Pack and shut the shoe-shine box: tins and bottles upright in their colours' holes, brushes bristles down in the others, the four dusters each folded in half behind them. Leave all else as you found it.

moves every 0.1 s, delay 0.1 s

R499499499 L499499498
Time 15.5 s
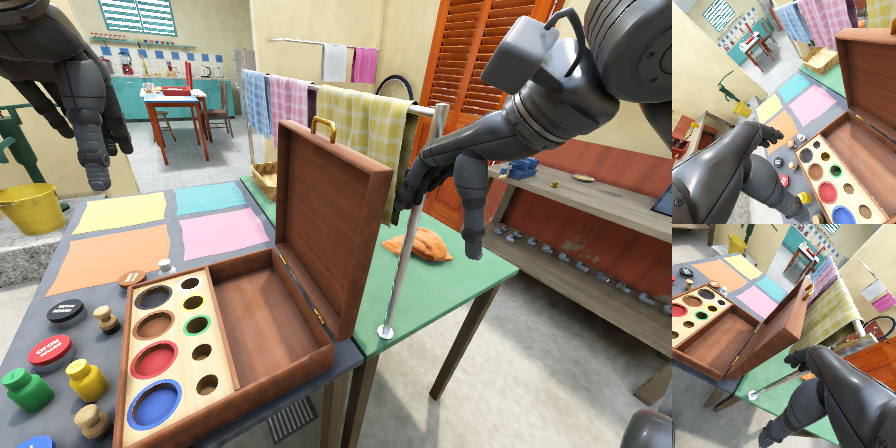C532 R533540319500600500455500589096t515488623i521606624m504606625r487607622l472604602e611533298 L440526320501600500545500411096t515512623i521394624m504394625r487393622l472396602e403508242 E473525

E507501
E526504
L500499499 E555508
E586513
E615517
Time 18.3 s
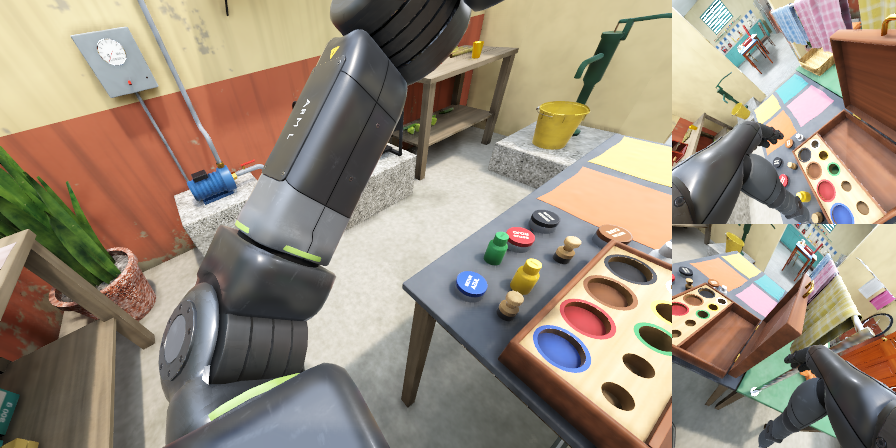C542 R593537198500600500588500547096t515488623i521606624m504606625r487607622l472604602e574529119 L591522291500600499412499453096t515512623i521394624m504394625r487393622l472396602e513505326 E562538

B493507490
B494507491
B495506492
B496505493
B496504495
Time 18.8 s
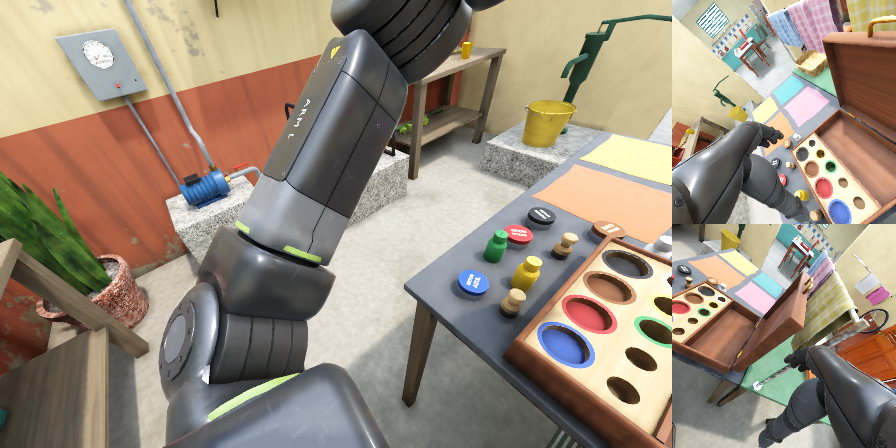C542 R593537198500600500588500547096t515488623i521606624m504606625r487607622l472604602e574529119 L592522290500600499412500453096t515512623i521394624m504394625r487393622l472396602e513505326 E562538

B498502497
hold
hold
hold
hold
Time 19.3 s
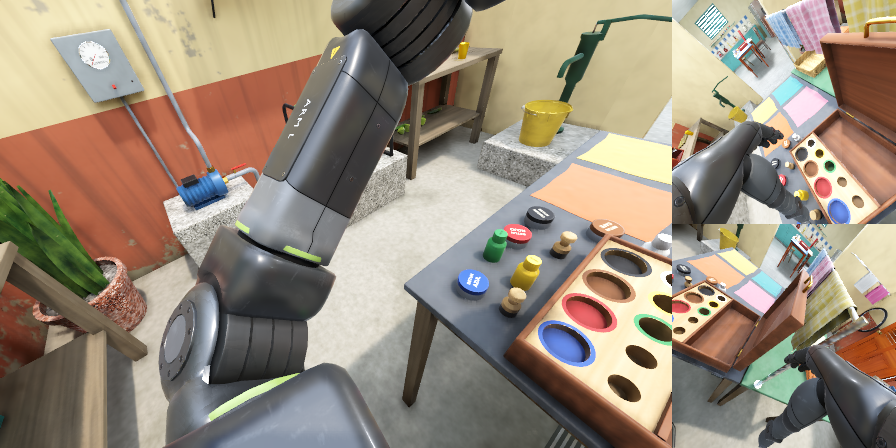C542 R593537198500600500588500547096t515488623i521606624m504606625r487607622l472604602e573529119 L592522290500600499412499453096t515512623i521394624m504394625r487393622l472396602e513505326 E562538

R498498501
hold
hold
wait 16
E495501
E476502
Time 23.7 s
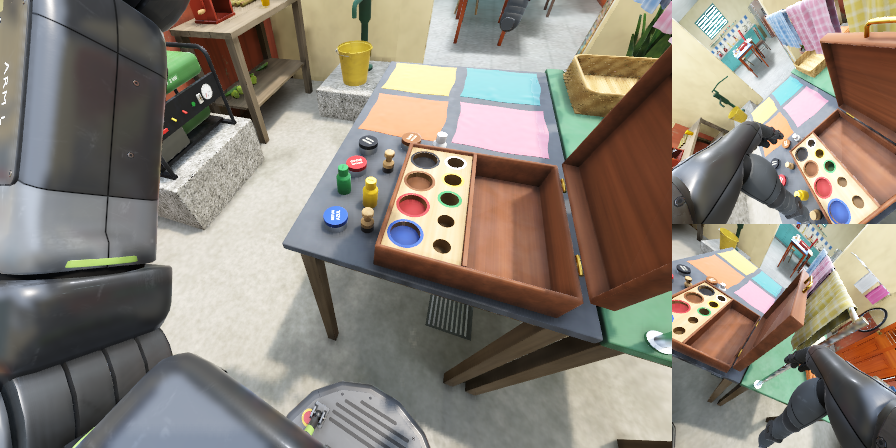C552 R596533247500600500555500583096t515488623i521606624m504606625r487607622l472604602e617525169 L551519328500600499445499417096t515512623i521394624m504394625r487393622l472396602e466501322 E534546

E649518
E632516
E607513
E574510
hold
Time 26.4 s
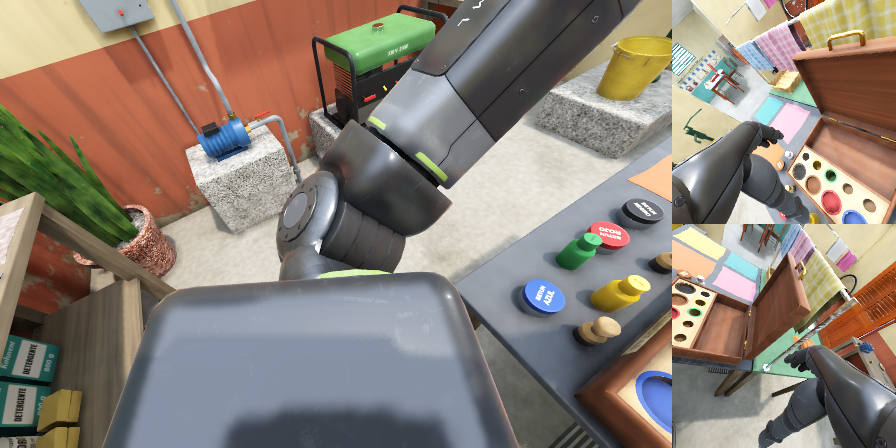C552 R572533166500600501600500507096t515488623i521606624m504606625r487607622l472604602e523525103 L609518251500600500400500493096t515512623i521394624m504394625r487393622l472396602e551501317 E586552

B477557462
B477559459
B477561459
B476561459
B477558461
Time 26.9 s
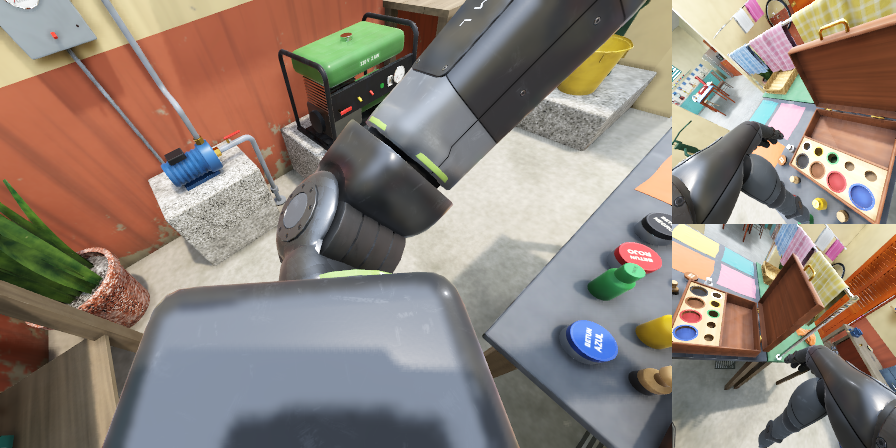C552 R573533165500600500600500507096t515488623i521606624m504606625r487607622l472604602e523525102 L609518251500600500400500493096t515512623i521394624m504394625r487393622l472396602e552501315 E586552

B479553465
B481547469
B484538474
B488529480
B492520486
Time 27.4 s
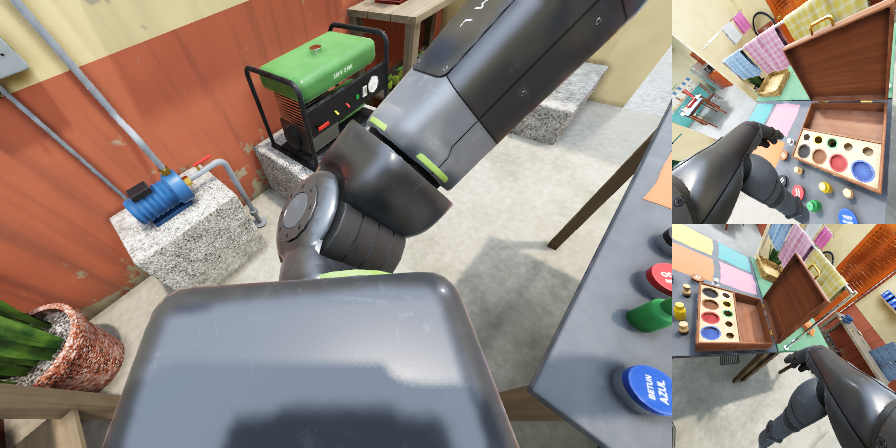C552 R573532165500600500600500507096t515488623i521606624m504606625r487607622l472604602e524525100 L609518250500600499400500493096t515512623i521394624m504394625r487393622l472396602e553501313 E586552

B496509494
B499506495
B500512489
B500524479
B500536470
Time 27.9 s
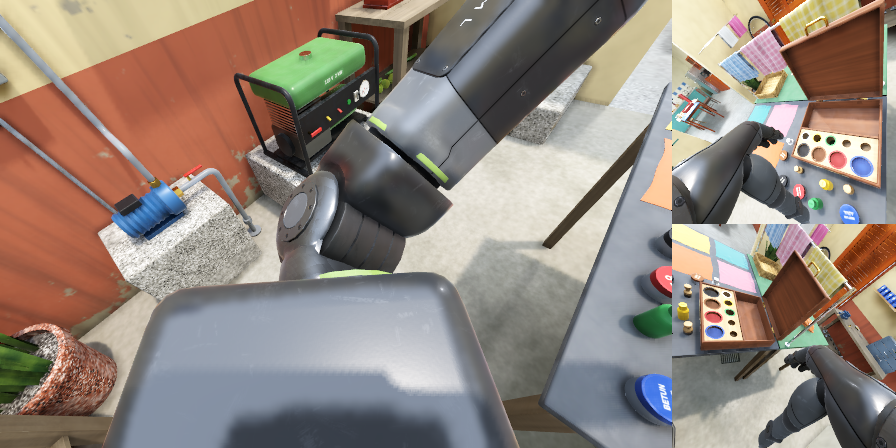C552 R573533165500600501600500507096t515488623i521606624m504606625r487607622l472604602e522525103 L609519250499600500400499493096t515512623i521394624m504394625r487393622l472396602e552501316 E586552

B500547462
B500554455
B501559450
B501563447
B502566444
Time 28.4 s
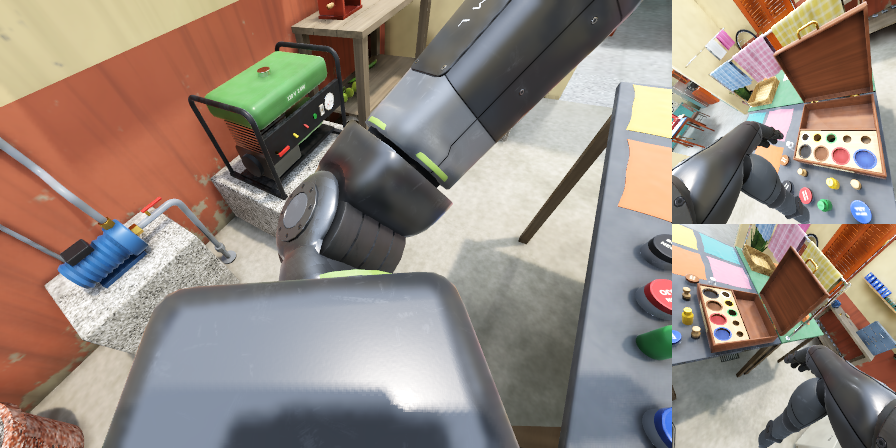C552 R573533166500600500600500507096t515488623i521606624m504606625r487607622l472604602e524525101 L609518251500600499400500493096t515512623i521394624m504394625r487393622l472396602e552501315 E586552

B502566443
B502564446
B501561448
B501556453
B500547460
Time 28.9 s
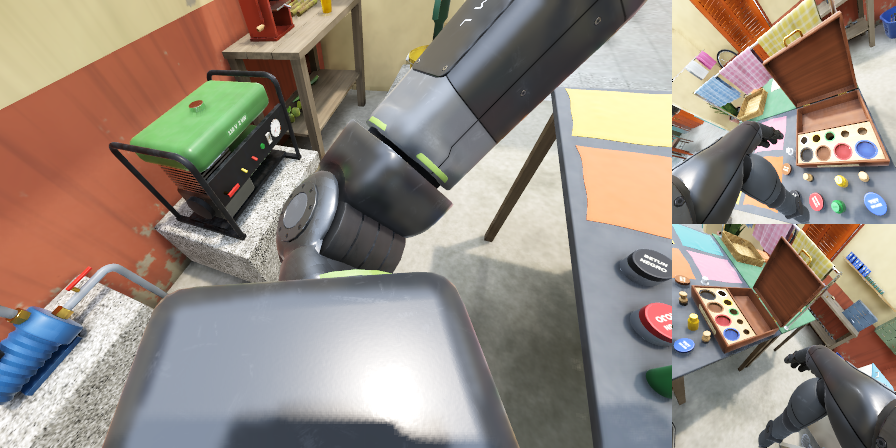C552 R573533165500600500600500507096t515488623i521606624m504606625r487607622l472604602e523525101 L609518250500600499400499493096t515512623i521394624m504394625r487393622l472396602e552501314 E586552

B500539467
B500529475
B500518484
B500508493
B503507494
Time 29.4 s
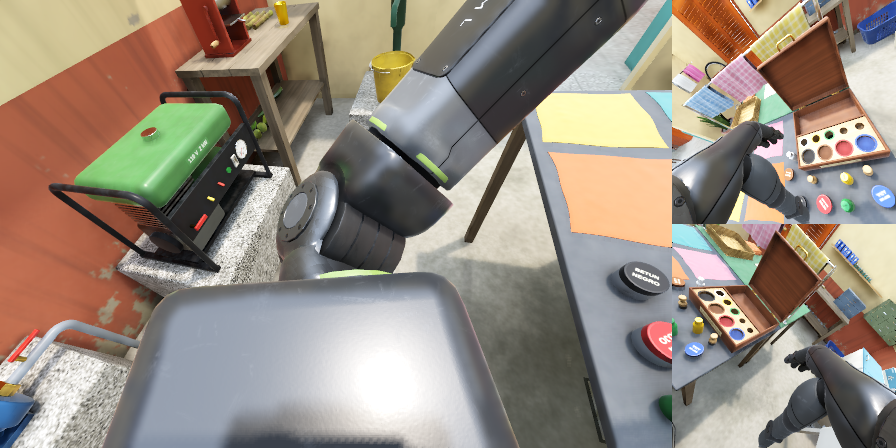C552 R573533165500600500600500507096t515488623i521606624m504606625r487607622l472604602e523525100 L609518250500600499400499493096t515512623i521394624m504394625r487393622l472396602e552501313 E586552

B509516487
B515528476
B521539467
B525547460
B529553455
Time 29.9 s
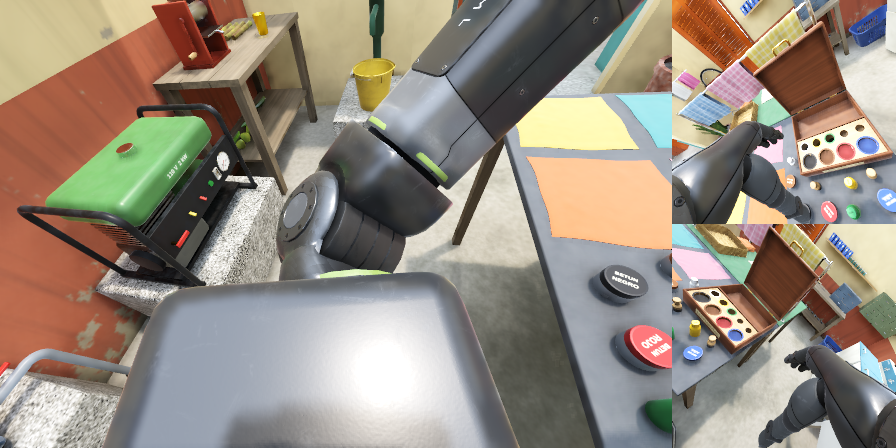C552 R573533166500600501600500507096t515488623i521606624m504606625r487607622l472604602e524525103 L609518251500600500400500493096t515512623i521394624m504394625r487393622l472396602e552501317 E586552

B530555454
B530554454
B528551455
B525545460
B520537469
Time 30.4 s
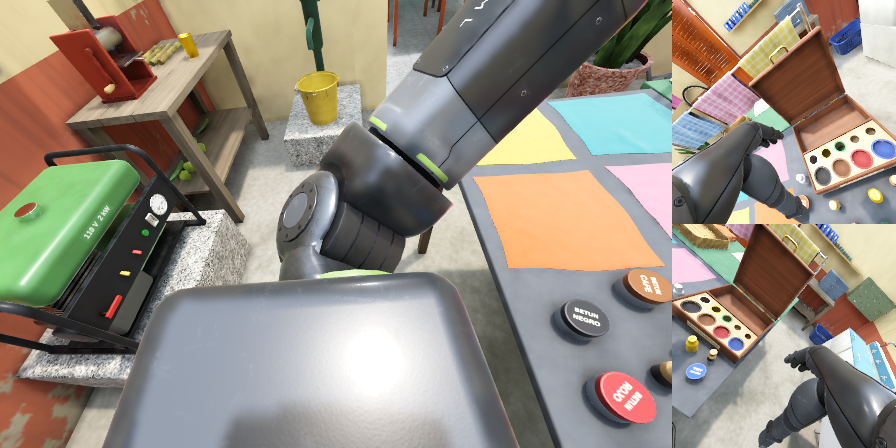C552 R573533165500600500600500507096t515488623i521606624m504606625r487607622l472604602e523525101 L609519250499600499400499493096t515512623i521394624m504394625r487393622l472396602e552501314 E586552

B515528477
B508516486
hold
hold
hold
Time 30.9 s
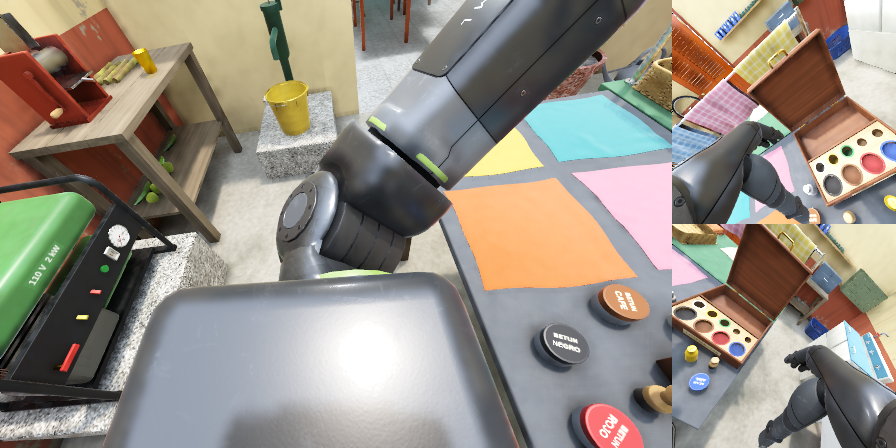C552 R572533165500600500600500507096t515488623i521606624m504606625r487607622l472604602e522525100 L609519250499600499400499493096t515512623i521394624m504394625r487393622l472396602e551501313 E586552

hold
hold
hold
hold
hold
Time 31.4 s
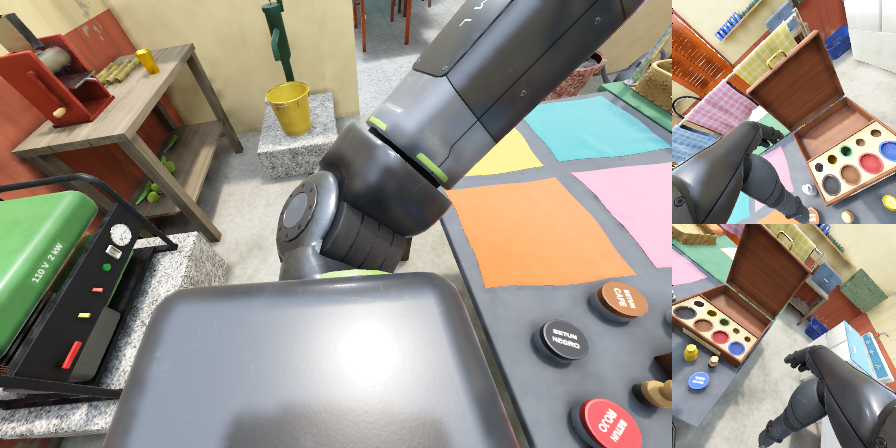C552 R573533165500600500600500507096t515488623i521606624m504606625r487607622l472604602e523525101 L609519251499600499400499493096t515512623i521394624m504394625r487393622l472396602e552501314 E586552

hold
hold
E496499
E480497
E453494
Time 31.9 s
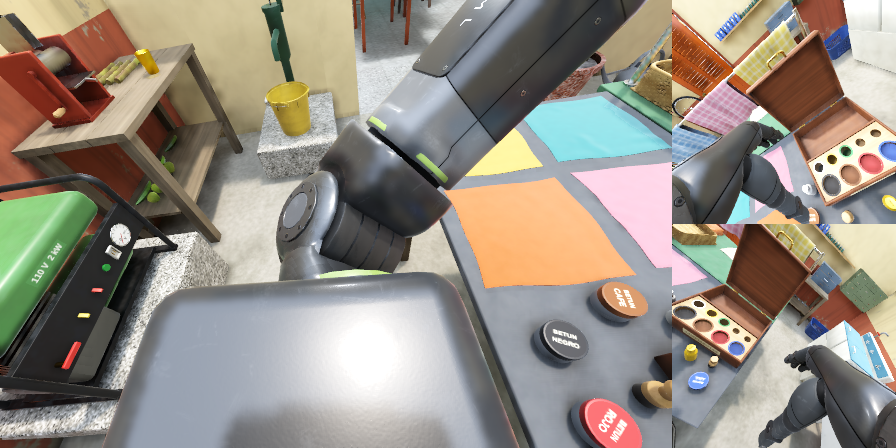C552 R573533165500600500600500507096t515488623i521606624m504606625r487607622l472604602e523525101 L609519251499600500400499493096t515512623i521394624m504394625r487393622l472396602e552501315 E586552

E420490
E390486
E365483
E350481
E343481
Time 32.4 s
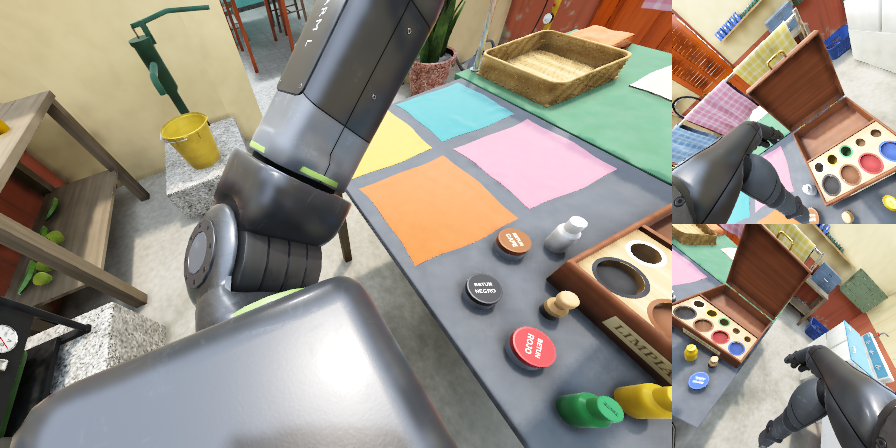C552 R594533202500600500587500549096t515488623i521606624m504606625r487607622l472604602e576525123 L591519295500600499413499451096t515512623i521394624m504394625r487393622l472396602e512501328 E561549

E347481
E361483
E384486
E414490
E447494
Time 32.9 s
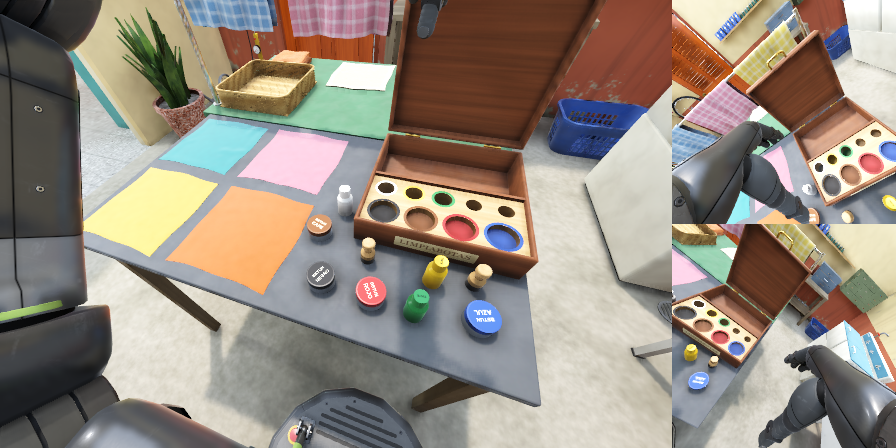C551 R586533276500600500527500596096t515488623i521606624m504606625r487607622l472604602e630526208 L518519339500600499473499404096t515512623i521394624m504394625r487393622l472396602e439501307 E516543

hold
hold
hold
hold
hold
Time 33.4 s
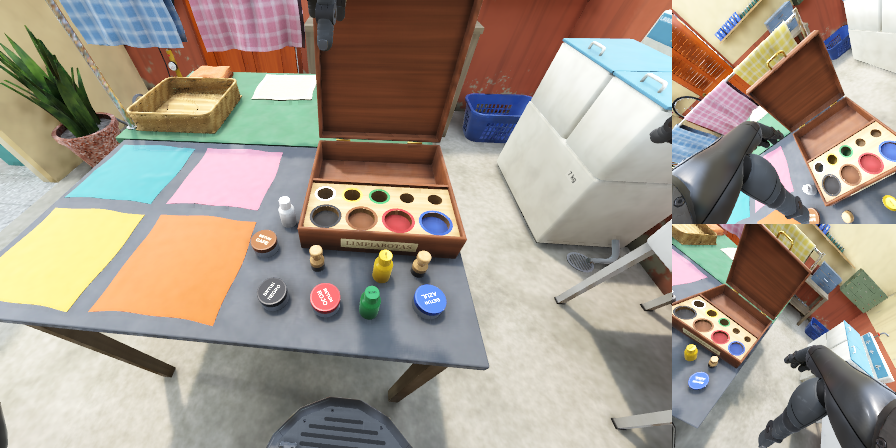C550 R576534291500600500509500600096t515488623i521606624m504606625r487607622l472604602e632526231 L498519340500600499491499400096t515512623i521394624m504394625r487393622l472396602e426502294 E505542

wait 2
Lr500501500
Li501500500m501500500r500518501l500505503
Li502500500r500547490l503533506
Li502500500m502500500r502562461l507560489
Lr503543450l507557460
Lr502517458l502529455
Lr501502481l501505470
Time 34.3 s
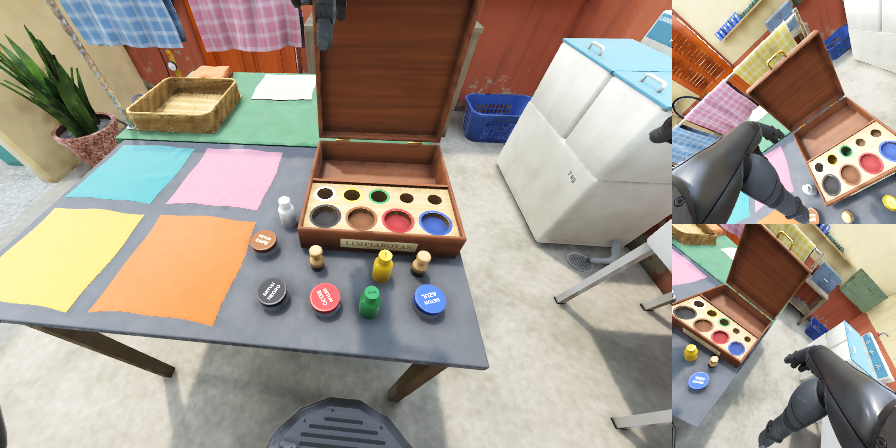C550 R576534291500600500509500600096t515488623i521606624m504606625r487607622l472604602e632526231 L498519340500600499491499400096t515512623i523394624m506394625r489458586l478456591e426502294 E505542

Ll501499491
Lr500500498l501500498
Rr500499500 Ll501500498
Ri501500500m501500500r500482501l500495503 Lr500500499
Ri502500500r501452490l503467506
Ri502500500m502500500r502438461l507440489 Ll500499499
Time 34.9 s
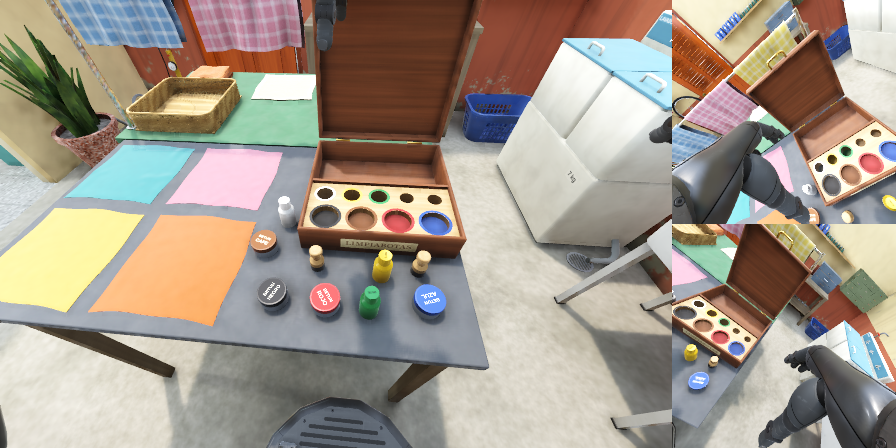C550 R576534291500600500509500600096t515488623i521606624m504606625r487602622l472603603e632526231 L498519340500600499491499400096t515512623i523394624m506394625r490460567l479462561e426502294 E505542

Rr502457449l507443460
Rr501483462l502471455
Rr501498481l500496471
Rl500502489
Rr500500496 Lt500498501i501505501m500502500
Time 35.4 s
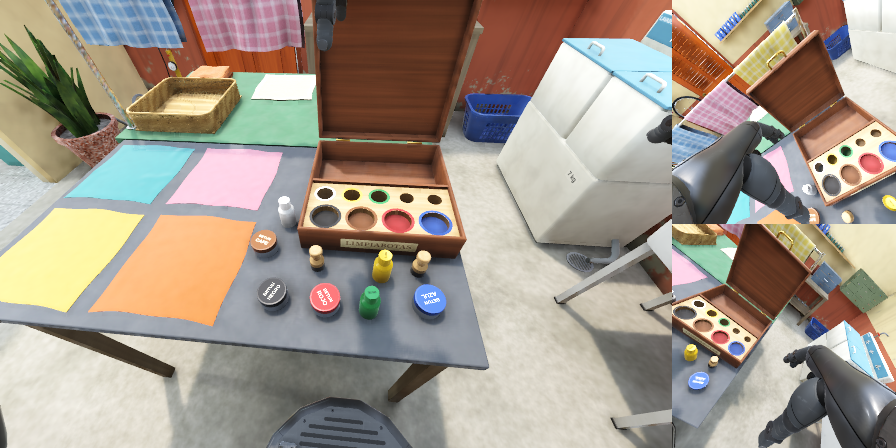C550 R576534291500600500509500600096t515488623i523606624m506606625r490540571l478539564e632526231 L498519340500600499491499400096t515512623i523394624m506394625r490460566l479461560e426502294 E505542

Rl501500498 L497502497500502500500t500493501i501511501m500508500
L495506495500504500500t500489501i500514501m500512500
L493510493500506500500t500487501i500505500m500512500
L491513492500507500500t500495500i500504500m500505500
L490517489500509499500t500498500i500499500m501500500
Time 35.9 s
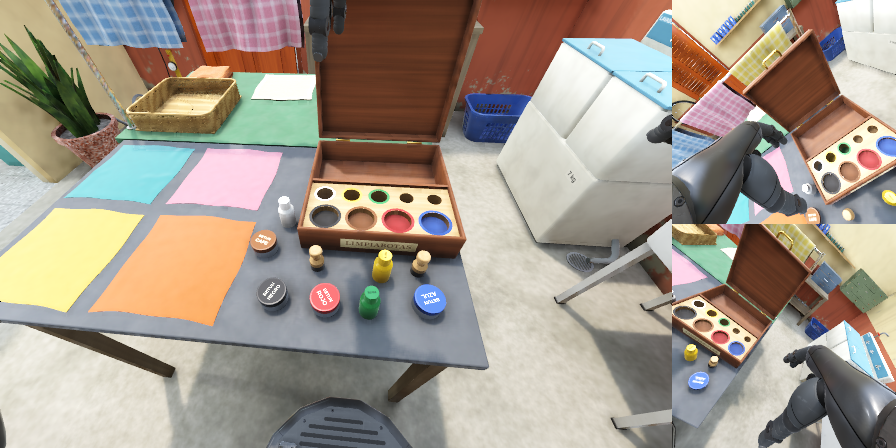C550 R576534291500600500509500600096t515488623i523606624m506606625r490540567l479539560e631526231 L496522339500600499486499401079t515501624i524408626m506405625r490460566l479461560e422504294 E505542

L488521487500512500500t500491501i500506500m500505500r500500499l500500499
L485524485500514500500t500498500i500501500m500502500l500501500
L484526484500515500500t500491500i500504500m500504500l500500499
L484527483500515500500t500502499i500499500m500499500l500500501
L485526484499515500500m500499500r500500501e472520494
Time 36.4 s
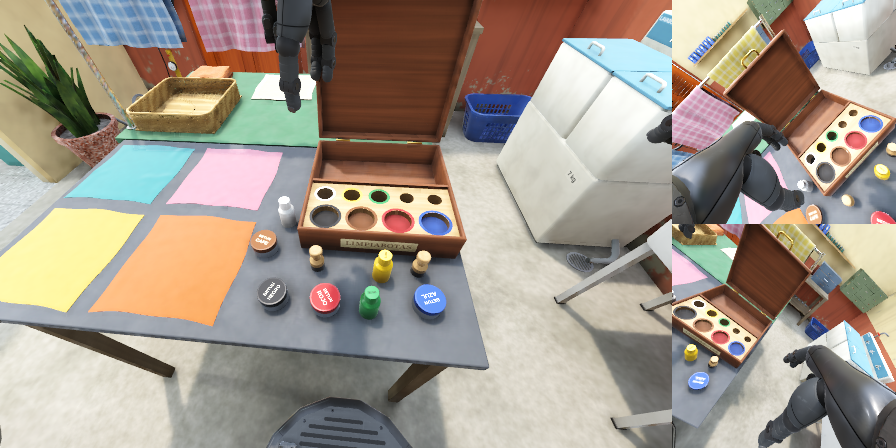C550 R576534291500600500509500600096t515488623i523606624m506606625r490540567l479539560e632526231 L490534332500600500464500407069t515494625i524411626m506410625r490460566l479461559e408513295 E505542

L485527484499515500500m500499500
L485528484500515500500
L484528483500516499500t500501500
L484527483500515500500
L484527484500515500500
